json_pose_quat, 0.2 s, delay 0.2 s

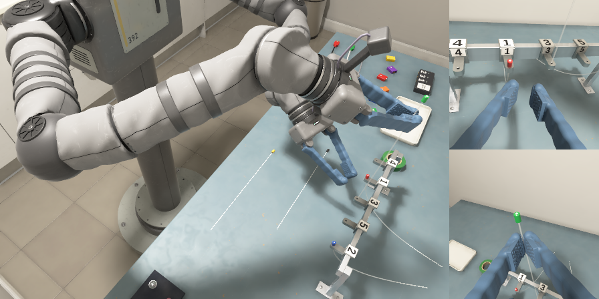R 763 -92 379, 77 47 -43, 52 -86 0, 0. L 719 -40 120, 85 -30 -44, -34 -94 0, 16. Camera 718 -556 750, -34 53 -78, 84 55 0
{"right": {"position": [0.763, -0.092, 0.379], "rotation": [0.143, -0.814, -0.227, -0.516], "gripper": 0.000}, "left": {"position": [0.719, -0.040, 0.120], "rotation": [0.092, 0.836, -0.144, 0.522], "gripper": 0.016}}

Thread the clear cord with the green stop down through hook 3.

{"right": {"position": [0.759, -0.093, 0.361], "rotation": [0.140, -0.811, -0.229, -0.520]}, "left": {"position": [0.706, -0.037, 0.118], "rotation": [0.086, 0.847, -0.137, 0.507], "gripper": 0.011}}
